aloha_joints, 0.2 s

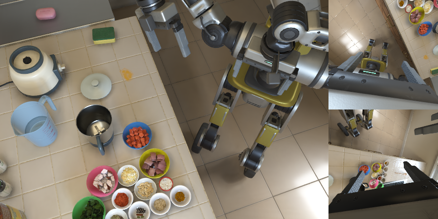R joints 21 128 13 100 -19 92 -140, 292 -287 1302, 20 50 -84, 23 81 53, 110. L joints 154 4 -101 77 -27 100 -107, 276 -43 1292, 0 0 -100, 0 -100 0, 110. Torso joints 412. Camera 768 -75 1941, -42 -20 -88, -44 90 1
[2.684, 0.066, -1.757, 1.343, -0.470, 1.750, -1.869, 1.00, 0.365, 2.235, 0.227, 1.743, -0.340, 1.609, -2.445, 1.00, 0.412]

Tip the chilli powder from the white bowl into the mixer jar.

[2.684, 0.066, -1.757, 1.344, -0.470, 1.749, -1.868, 1.00, 0.398, 2.156, 0.153, 1.760, -0.234, 1.414, -2.302, 1.00, 0.412]
